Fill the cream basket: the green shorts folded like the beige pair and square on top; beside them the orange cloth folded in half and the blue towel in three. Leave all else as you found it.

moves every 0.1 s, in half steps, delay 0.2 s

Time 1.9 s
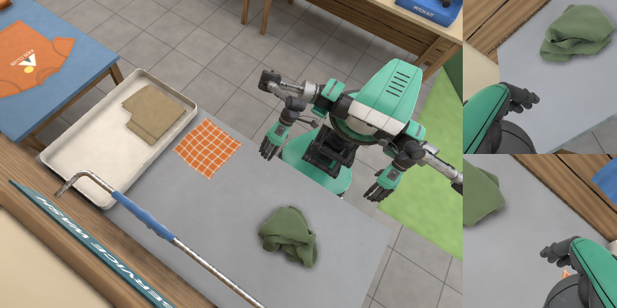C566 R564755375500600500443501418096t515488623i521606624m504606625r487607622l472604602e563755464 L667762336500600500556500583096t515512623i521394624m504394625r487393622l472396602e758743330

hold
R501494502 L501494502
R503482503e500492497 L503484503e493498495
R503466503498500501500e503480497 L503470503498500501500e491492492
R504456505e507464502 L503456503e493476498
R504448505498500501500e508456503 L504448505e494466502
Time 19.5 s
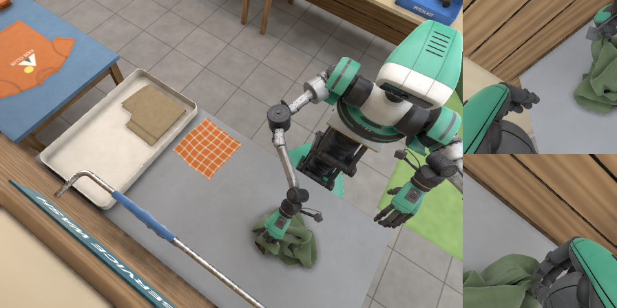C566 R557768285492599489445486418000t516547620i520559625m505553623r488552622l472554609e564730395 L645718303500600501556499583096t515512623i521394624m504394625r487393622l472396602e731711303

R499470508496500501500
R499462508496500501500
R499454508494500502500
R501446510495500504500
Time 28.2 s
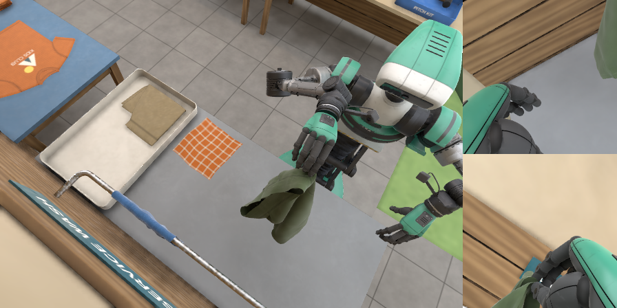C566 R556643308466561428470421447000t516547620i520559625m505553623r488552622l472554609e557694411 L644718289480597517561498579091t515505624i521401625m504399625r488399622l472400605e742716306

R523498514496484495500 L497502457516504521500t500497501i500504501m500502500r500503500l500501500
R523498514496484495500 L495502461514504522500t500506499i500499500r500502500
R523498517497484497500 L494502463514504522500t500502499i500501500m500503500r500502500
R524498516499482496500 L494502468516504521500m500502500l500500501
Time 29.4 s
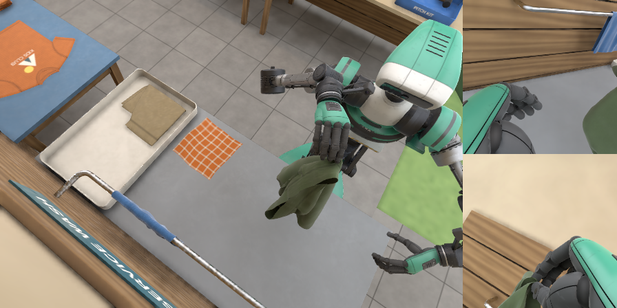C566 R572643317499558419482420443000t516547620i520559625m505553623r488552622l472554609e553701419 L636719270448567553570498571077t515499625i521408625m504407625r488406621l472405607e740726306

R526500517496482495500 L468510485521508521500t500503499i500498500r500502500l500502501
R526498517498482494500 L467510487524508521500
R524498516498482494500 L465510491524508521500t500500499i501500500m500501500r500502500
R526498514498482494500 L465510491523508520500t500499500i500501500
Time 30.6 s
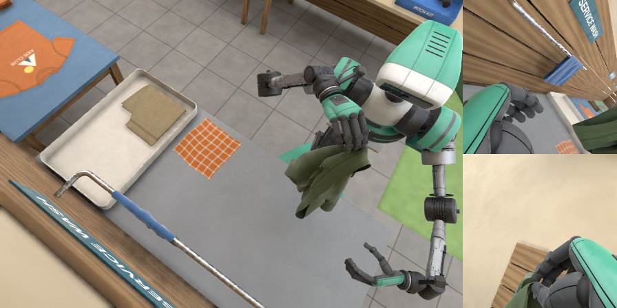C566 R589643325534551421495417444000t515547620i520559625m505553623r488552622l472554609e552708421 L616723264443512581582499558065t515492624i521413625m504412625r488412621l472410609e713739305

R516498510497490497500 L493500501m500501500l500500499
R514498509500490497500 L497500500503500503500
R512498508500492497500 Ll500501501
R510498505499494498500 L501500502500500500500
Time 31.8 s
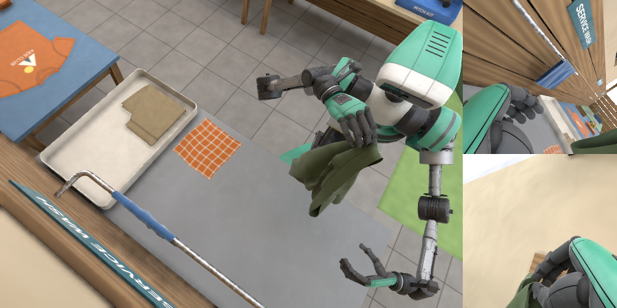C566 R595643329547548426500416445000t515547620i520559625m505553623r488552622l472554609e552711419 L613724264444504583583500556063t515492624i521414625m504414625r488414621l472412610e709740305

hold
L501498502
hold
L501498502
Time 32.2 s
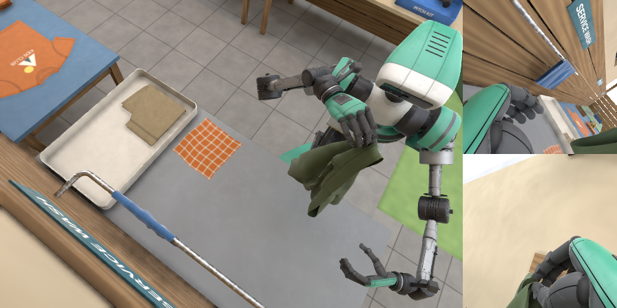C566 R595643329547548426500416445000t515547620i520559625m505553623r488552622l472554609e552711419 L613724264444504583583500556063t515492624i521414625m504414625r488414621l472412610e709740305

hold
hold
hold
hold
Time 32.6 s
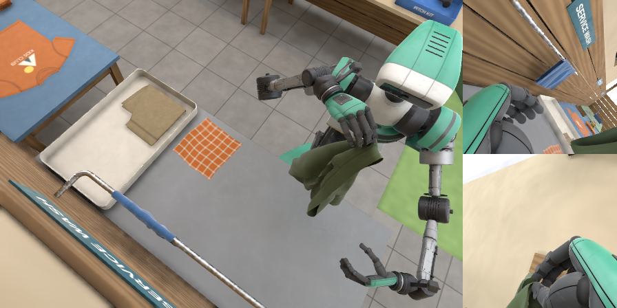C566 R595643329547548426500416445000t515547620i520559625m505553623r488552622l472554609e552711419 L614723264444504583583500556063t515492624i521414625m504414625r488414621l472412610e709740305

hold
hold
hold
hold
hold
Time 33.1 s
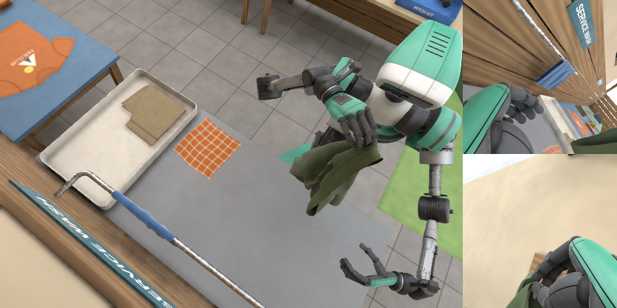C566 R595643329547548426500416445000t515547620i520559625m505553623r488552622l472554609e552711419 L614723264444504583583500556063t515492624i521414625m504414625r488414621l472412610e709740305

hold
hold
hold
hold
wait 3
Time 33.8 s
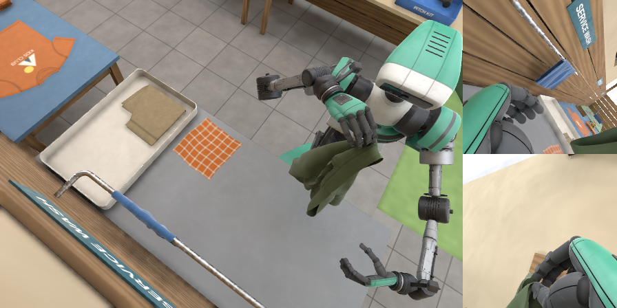C566 R595643329547548426500416445000t515547620i520559625m505553623r488552622l472554609e552711419 L614723264444504583583500556063t515492624i521414625m504414625r488414621l472412610e709740305

hold
L500496503t500499500i500501500m500501500r499501500l500499500
R503500503 L500494506500502500500m499500500l500501500
R505500506500498500500 L499488508499504498500t501494500i500503500m500501500r500501500
R505500509 L498482510497506500500t500499500i500501500r500501500l500500499
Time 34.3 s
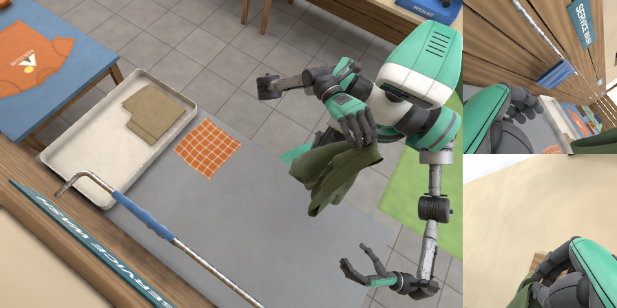C566 R595643329547548426500416445000t515547620i520559625m505553623r488552622l472554609e552711419 L613723265444504583583500556063t515492624i521415625m504414625r487414621l472411609e709740305

R508500512500498500500 L495476512497506500500m500502500l500498499
R511502512 L495472515497506500500t500501500i500501500r500501500
R512504514500496497500 L495468518496508498500i500501500l499497499
R512504514 L494464521496510498500t500499500r500501500l499495498
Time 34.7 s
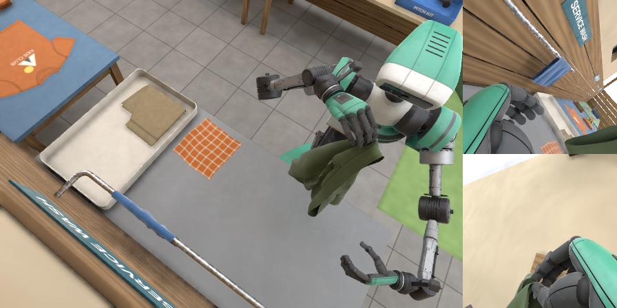C566 R596644330548548426500416445000t515547620i520559625m505553623r488552622l472554609e552712420 L613720266447505585585500553059t515490624i521416625m504415625r487415621l473416611e708738305

R513502515500496500500 L493462522496510498500m500501500r500501500l499497499
R515502517500496500500 L491460524496510498500m501500500r500501500l499495498e492472494
R513504518502496499500 L493458525496512498500i500501500m500501500r500501500l499498499
R513504518502496499500 L493456525496512498500t500499500r500501500l499495499
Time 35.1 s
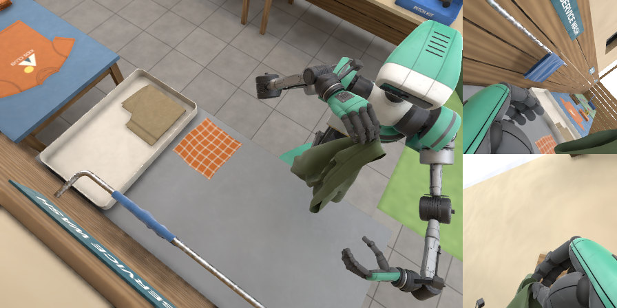C566 R599645333550548428501416445000t515547620i520559625m505553623r488552622l472554609e551713422 L612712271453508588588501547058t515489624i521417625m504417625r487416621l473417611e705733304

R515504517 L491458526495510497500t500495500i500503500m500501500r500501500l499499499
R515504517500496500500 L490458528495510497500t500499500i500501500r500501500l499496499
R515504517499496498500 L491458529496512498500m500501500r500501500l500501499
R515502517500496497500 L491458529496512498500t500501500m500502500r500501500l500500499
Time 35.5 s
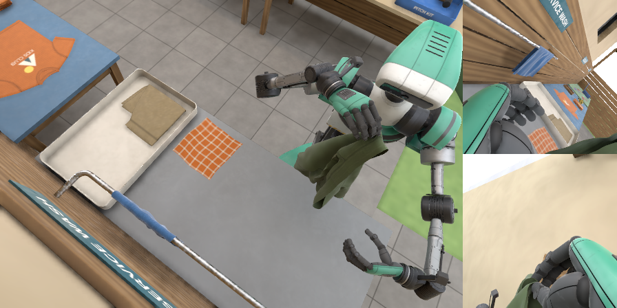C566 R602646336552548429502417445000t515547620i520559625m505553623r488552622l472554609e551713424 L610705276460511591592501540055t515488624i521418625m504417625r487417621l473415610e703728303

R513504515502496499500 L493462528496510498500r500501500l500502499
R512502516 L493464528496510498500m500501500r500501500l499494498
R512502514500496500500 L493468528496510498500t500499500i500501500m500501500r500501500l500501499
R511502512 L491470526496508498500i500501500r500501500l499493498
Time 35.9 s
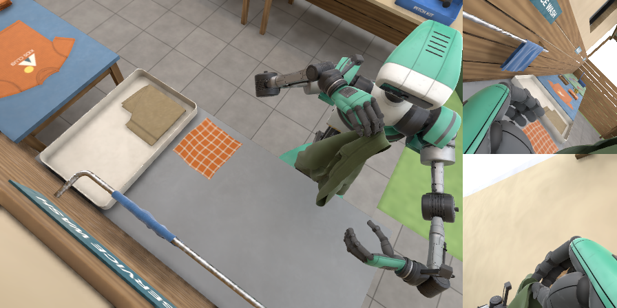C566 R605647339554548431503417444000t515547620i520559625m505553623r488552622l472554609e551715426 L608695282468515594595500532054t515488624i521419625m504419625r487418621l474420611e698722303

R509502511502498499500 L491474526496508498500t500495500i500503500m500501500r500501500l499499498
R508502509502498499500 L493476528497508500500t500499500i500501500m500501500r500501500l499492498
R504500507 L494476529497508500500i500501500r500501500l500504499
R501500504 L494474532497508500500t500499500r500501500l499499499
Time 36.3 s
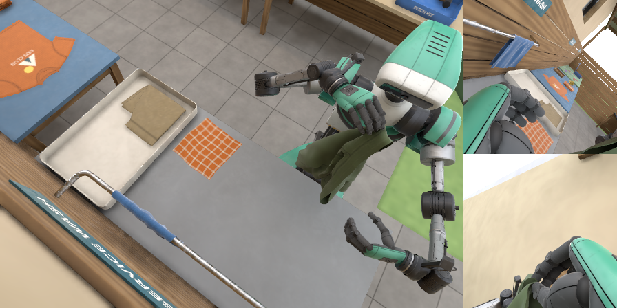C566 R607648342555548432503417444000t515547620i520559625m505553623r488552622l472554609e551715427 L607690287474518595596500526051t515486624i521420625m504420625r488419621l473417611e696719303

R501498502 L492474536496508498500t500500501m500501500r500501500l499502499
R501498502 L490476538496508498500t500499500r500501500l500499499
L490476538497508500500i500501500m500501500r500501500l500502500
L492476536497506500500i500501500r500501500l500502500
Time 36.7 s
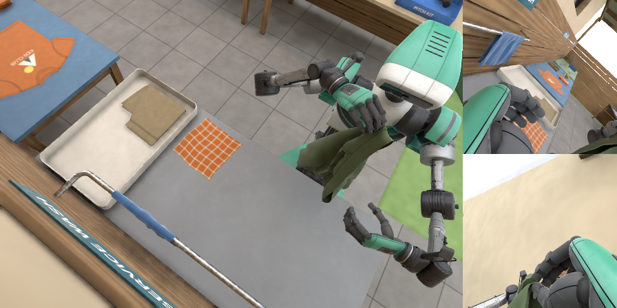C566 R608648342556548432503417444000t515547620i520559625m505553623r488552622l472554609e550715427 L606685294480521596598500521049t515485624i521421625m504421625r488420622l472417609e694717304

L492478536496506501500i500501500m500501500r500501500
L492480534496506498500r500501500l500501500
L494480532497506500500t500495500i500502500m500501500r500501500
L494482529497506500500t500499500m500501500r500501500l500501500e496486501
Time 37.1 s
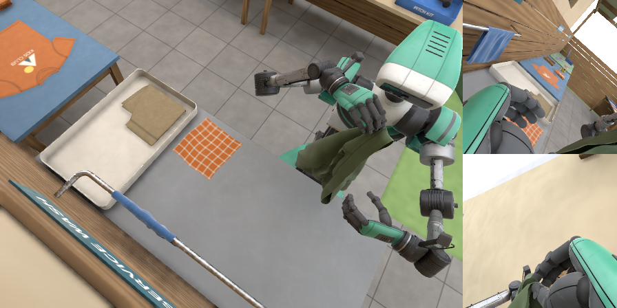C566 R608648342556548432503417444000t515547620i520559625m505553623r488552622l472554609e550715427 L604681302485523596599500516048t515484624i521422625m504422625r488421622l472420609e692715305

L494486524497506500500t500496500i500502500m500502500r500501500
L496488520t499500500i500501500m500501500r500501500l500501500
L498492515500502500500t500501500r500501500
L498494510500502500500
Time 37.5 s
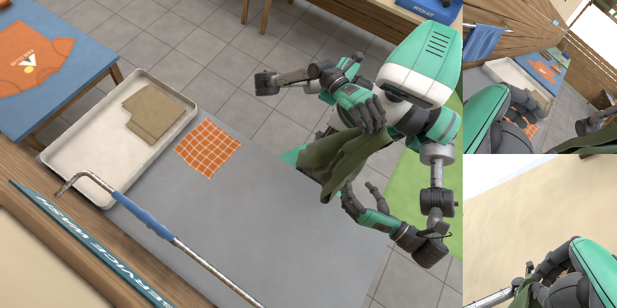C566 R608648343556548432503417444000t515547620i520559625m505553623r488552622l472554609e550715427 L603677308489525596599500511044t515482624i521423625m504423625r488422622l472421609e690712305

hold
hold
hold
hold
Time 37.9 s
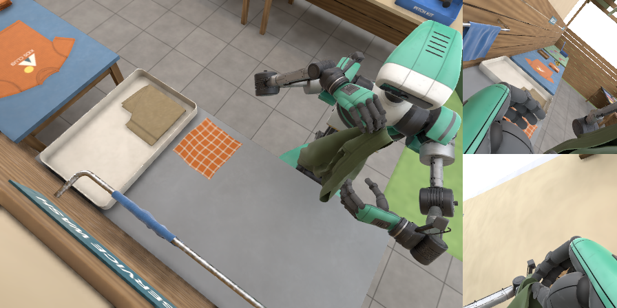C566 R608648343556548432503417444000t515547620i520559625m505553623r488552622l472554609e550715427 L602676310490526596600500510044t515482624i521424625m504424625r488423622l472421609e689712305

hold
hold
L501500502
hold
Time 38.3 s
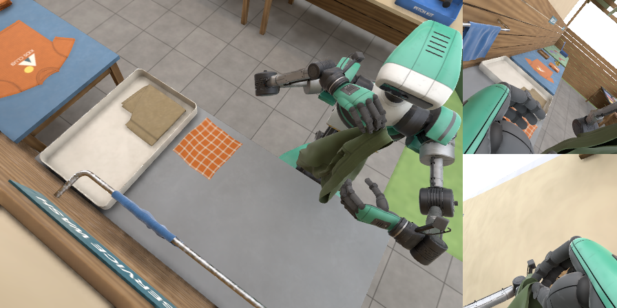C566 R608648342556548432503417444000t515547620i520559625m505553623r488552622l472554609e550715427 L602676310490526596599500510044t515483624i521424625m504424625r488423622l472421609e689712305

hold
hold
hold
hold
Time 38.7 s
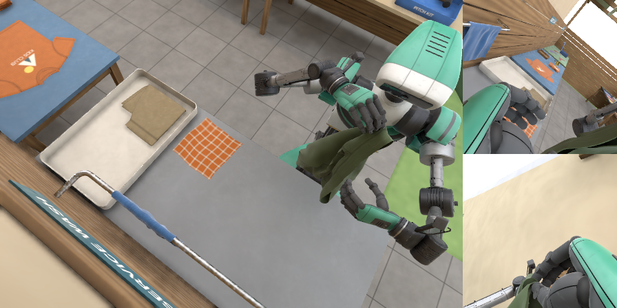C566 R608648342556548432503417444000t515547620i520559625m505553623r488552622l472554609e550715427 L602676310490526596599500510044t515483624i521424625m504424625r488423622l472421609e689712305

hold
hold
hold
hold
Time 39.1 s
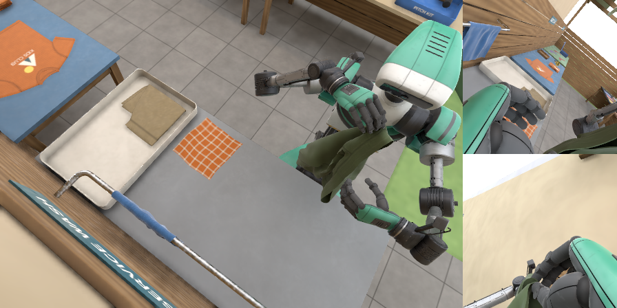C566 R608648342556548432503417444000t515547620i520559625m505553623r488552622l472554609e550715427 L602676310490526596599500510044t515483624i521424625m504424625r488423622l472421609e689712305

hold
hold
hold
hold
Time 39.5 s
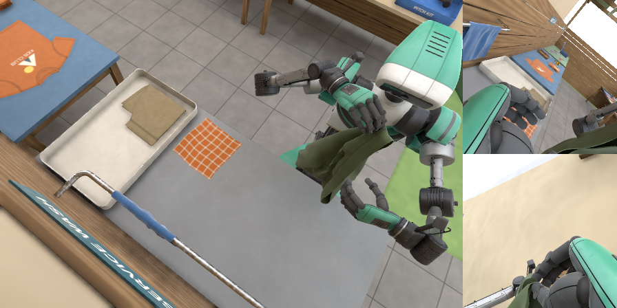C566 R608648342556548432503417444000t515547620i520559625m505553623r488552622l472554609e550715427 L602676310490526596599500510044t515483624i521424625m504424625r488423622l472421609e689712305

L503492503
L502486506
L504476510
L505468514
L506460519
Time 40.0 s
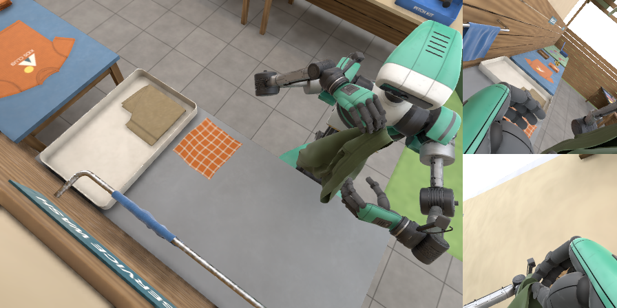C566 R608648342556548432503417444000t515547620i520559625m505553623r488552622l472554609e550715427 L602675311490526596599500510044t515483624i521424625m504424625r488423622l472421609e689711305

L506456522
L506454522
L506456522
L505460524
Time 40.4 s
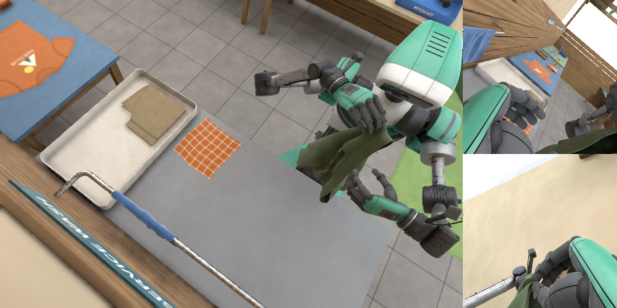C566 R608648342556548432503417444000t515547620i520559625m505553623r488552622l472554609e550715427 L603665315490526596599500510044t515483624i521424625m504424625r488423622l472421609e689707306

L505464524
L504472523
L503482521
L503492519
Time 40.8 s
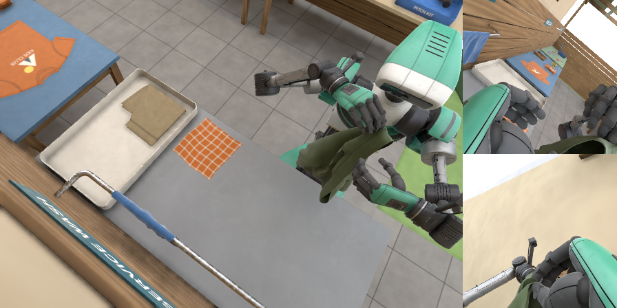C566 R608648342556548432503417444000t515547620i520559625m505553623r488552622l472554609e550715427 L604658319490526596599500510044t515483624i521424625m504424625r488423622l472421609e688704307

L502498517
L500502518
L499504520
L500504521e512506495
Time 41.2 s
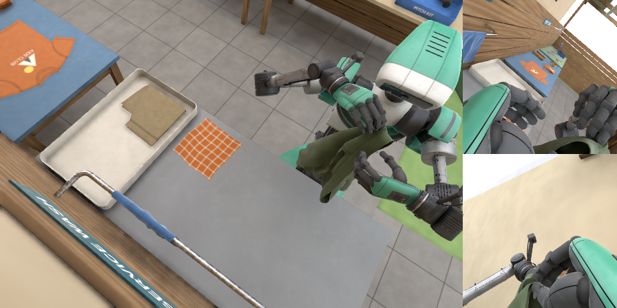C566 R608648342556548432503417444000t515547620i520559625m505553623r488552622l472554609e550715427 L604657324490526596599500510044t515483624i521424625m504424625r488423622l472421609e689705306

L499504523
L499504520
L497506518
L498506515
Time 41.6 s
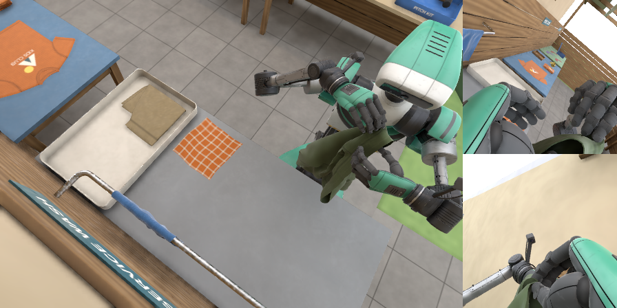C566 R608648343556548432503417444000t515547620i520559625m505553623r488552622l472554609e550715427 L604658327490526596599500510044t515483624i521424625m504424625r488423622l472421609e690705306

L498504513
L499502508
L500502506
L500500503
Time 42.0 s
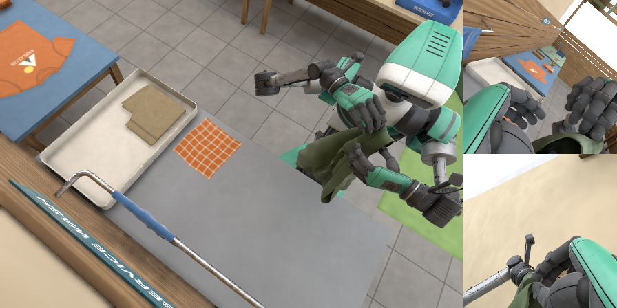C566 R608648342556548432503417444000t515547620i520559625m505553623r488552622l472554609e550715427 L604659330490526596600500510044t515483624i521424625m504424625r488423622l472421609e691707305

hold
hold
L501500502
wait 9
L500502500
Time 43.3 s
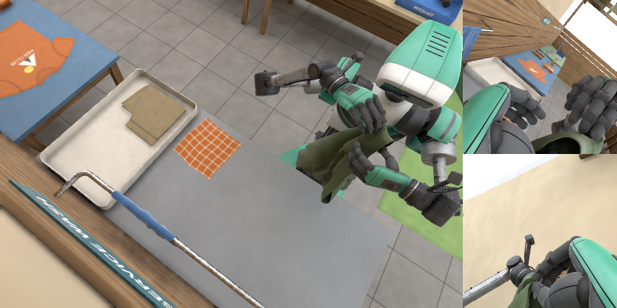C566 R608648342556548432503417444000t515547620i520559625m505553623r488552622l472554609e550715427 L604659331490526596599500510044t515483624i521424625m504424625r488423622l472421609e691708305

L498504501
L497510500
L497516500
L496520498
L496522498
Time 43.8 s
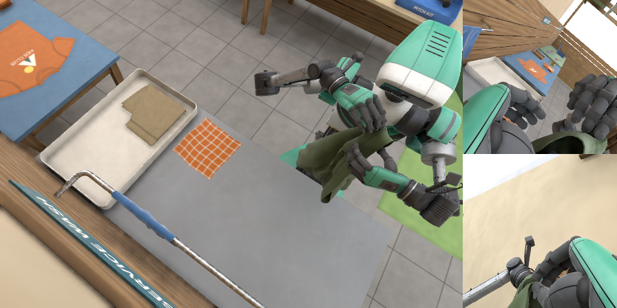C566 R608648343556548432503417444000t515547620i520559625m505553623r488552622l472554609e550715427 L603661331490525596599500510044t515483624i521424625m504424625r488423622l472421609e691709305

L493526498
L493528498
L493526498
L495526497
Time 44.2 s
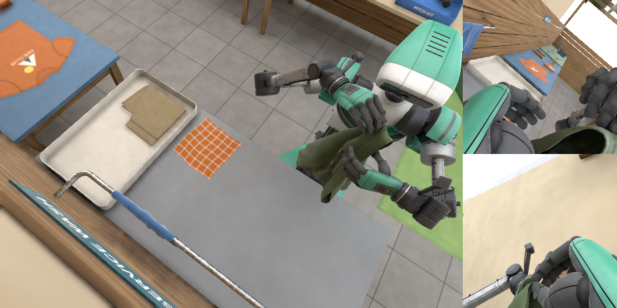C566 R608648342556548432503417444000t515547620i520559625m505553623r488552622l472554609e550715427 L602666330490525596600500510044t515483624i521424625m504424625r488423622l472421609e691712305

L495526497
L493526498
L494522500
L497518500
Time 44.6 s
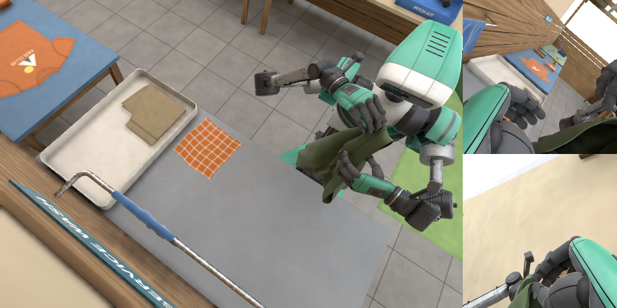C566 R608648342556548432503417444000t515547620i520559625m505553623r488552622l472554609e550715427 L600672329490525596599500510044t515483624i521424625m504424625r488423622l472421609e692716305

L499512498
L500506500
L498502501
hold
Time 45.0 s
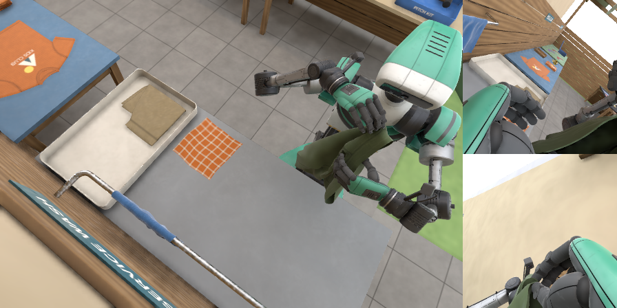C566 R608648342556548432503417444000t515547620i520559625m505553623r488552622l472554609e550715427 L600675329490525596600500510044t515483624i521424625m504424625r488423622l472421609e692718305

Lt500498500i500502500m500503500r500503500l500503500
Lt500495500i500503500m500502500r500506500l500506500
L503500500t500498500i500502500m500502500r500502500l500502500
Lt500494499i500503499m500502499r500504500l500504500
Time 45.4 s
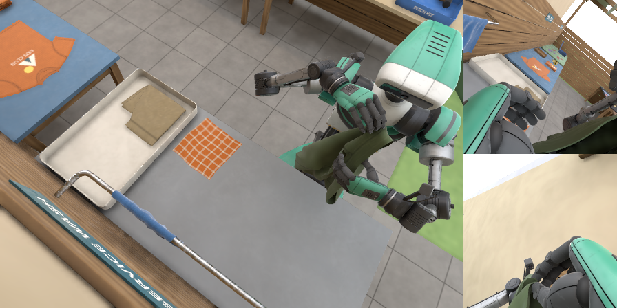C566 R608648343556548432503417444000t515547620i520559625m505553623r488552622l472554609e550715427 L599676329490526596600500510042t515482624i521425625m504425625r488425622l472423609e692718305

Lt500498500i500502500m500503500r500501500l500501500
L501498502t500496500i500502500m500501500r500504500l500504500
L504498502t500500501i500500501m500501501r500502500l500502500
Lt500499500i500501500m500501500r500503500l500503500
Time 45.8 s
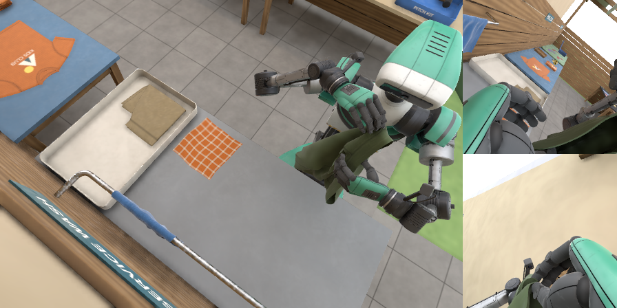C566 R608648342556548432503417444000t515547620i520559625m505553623r488552622l472554609e550715427 L600676329490526596600500510034t515477624i521428625m504428625r488429622l472427609e692718305

L506500500t500490498i500506499m500504499r500503500l500503500
L507500502t500498500i500503500m500503500r500502500l500502500
L507500502t500497500i500504500m500504500r500503500l500503500
L507498502i500503501m500504501
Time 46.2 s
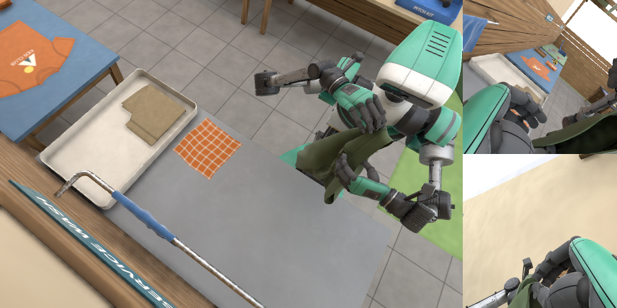C566 R608648342556548432503417444000t515547620i520559625m505553623r488552622l472554609e550715427 L601676329490525596600500510024t516471623i521432625m504431625r488433622l472431609e693719304

L507498502t500497500i500504500m500505500r500504500l500504500
L507500502i500505500m500505500
L506500500t500494499i500504499m500502499r500505500l501505500
L506498500t501482494i500510497m500505498r500505500l501505500
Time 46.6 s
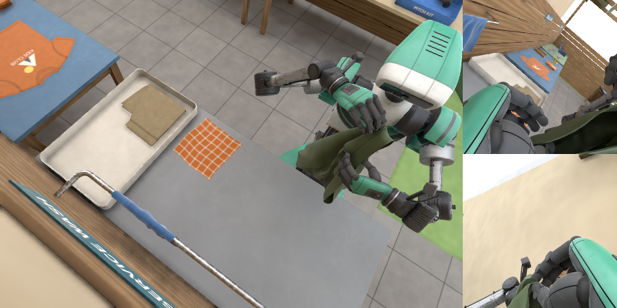C566 R608648343556548432503417444000t515547620i520559625m505553623r488552622l472554609e550715427 L602676330490525596600500510019t516470624i521436625m504436625r488436622l472434609e693719304

L507498502t499498501i500504500m500505500l500504500
Lt499503502m500503501r500503500
L504500502t499504503i500500501m500503501l500501500
Lt501491497i500505498m500503499r500505500l500505500
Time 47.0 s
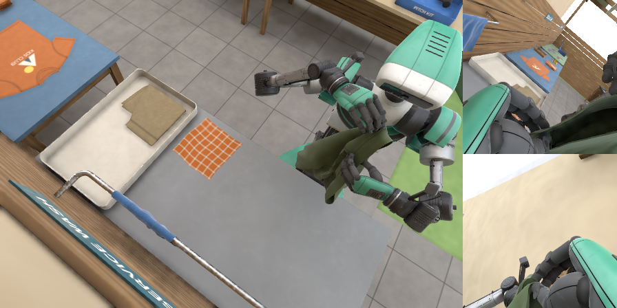C566 R608648342556548432503417444000t515547620i520559625m505553623r488552622l472554609e550715427 L603676330490525596600500510007t515463624i521442625m504441625r488442622l472440609e695720304

Lt503475489i499513495m500507497r500505500
Lt505465480i499519491m500510495r500504500l500505500
L503498500i499519492
hold
